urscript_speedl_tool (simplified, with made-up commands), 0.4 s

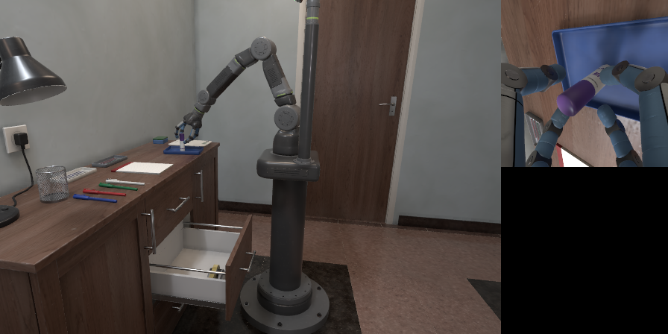R -350 285 1642, -53 84 12, 46 41 -79, 54, tips 0 -37 146, 33 0 146, 0 33 146, -34 0 146. Camera 1164, 0 26 97, 100 -2 0

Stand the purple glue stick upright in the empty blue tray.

speedl(in_tool([-0.004, -0.005, -0.020, 0.00, 0.00, 0.00]), a=5)
rq_move(162)
set_thumb([0.000, 0.002, 0.000])
set_index([0.000, 0.000, 0.000])
set_middle([0.000, 0.000, 0.000])
set_ring([0.000, 0.000, 0.000])
